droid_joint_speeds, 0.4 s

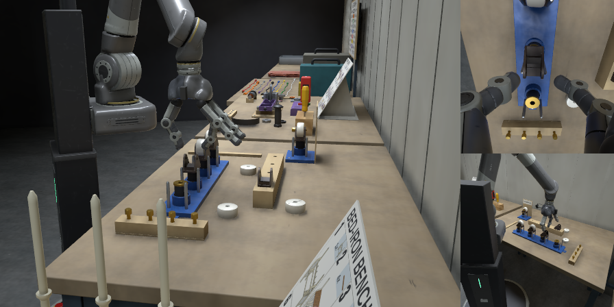R joints 53 11 -24 125 -5 52 -62, 174 -396 148, 2 1 -100, 83 -56 2, 47, tips 0 -36 176, 30 124 158, 0 34 178, -30 124 158. Torso joints 767. Base. Camera -207 -1558 443, 37 89 -26, 92 -39 -1

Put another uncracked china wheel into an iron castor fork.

[0.63, 0.75, 0.16, -0.91, 0.41, 1.02, -1.01, 0.61, 0.000, -0.005, 0.000, 0.000, 0.001, -0.003, 0.000, 0.005, 0.000, 0.000, 0.003, -0.003, 0.000, 0.000, 0.000, 0.000]
